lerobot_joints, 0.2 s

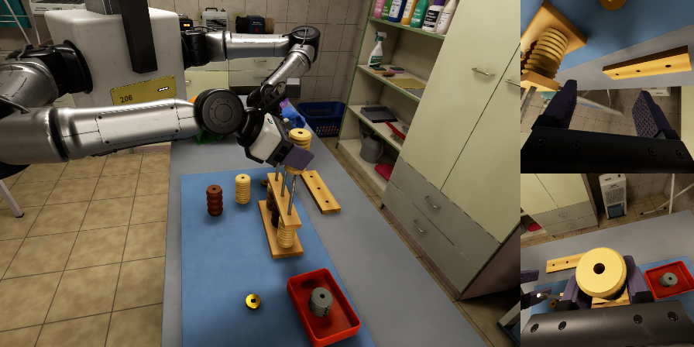R joints 94 32 -89 94 -106 34 22, 648 -18 277, 56 66 -50, 77 -64 0, 41. L joints 98 44 -112 126 45 -69 -80, 507 162 123, 61 -6 -79, -5 99 -11, 74. Torso joints 409. Camera 878 -426 553, -50 64 -58, 76 65 5
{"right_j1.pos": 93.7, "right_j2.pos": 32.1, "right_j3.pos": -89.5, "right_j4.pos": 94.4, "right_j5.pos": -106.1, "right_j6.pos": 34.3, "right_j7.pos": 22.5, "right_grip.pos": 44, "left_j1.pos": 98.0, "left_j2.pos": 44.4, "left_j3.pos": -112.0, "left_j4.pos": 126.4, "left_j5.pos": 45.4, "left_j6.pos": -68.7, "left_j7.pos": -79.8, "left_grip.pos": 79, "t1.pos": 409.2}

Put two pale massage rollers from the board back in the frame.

{"right_j1.pos": 93.7, "right_j2.pos": 32.1, "right_j3.pos": -89.5, "right_j4.pos": 94.4, "right_j5.pos": -106.0, "right_j6.pos": 34.3, "right_j7.pos": 22.5, "right_grip.pos": 34, "left_j1.pos": 97.8, "left_j2.pos": 43.8, "left_j3.pos": -110.7, "left_j4.pos": 125.1, "left_j5.pos": 49.4, "left_j6.pos": -73.8, "left_j7.pos": -73.8, "left_grip.pos": 79, "t1.pos": 409.2}
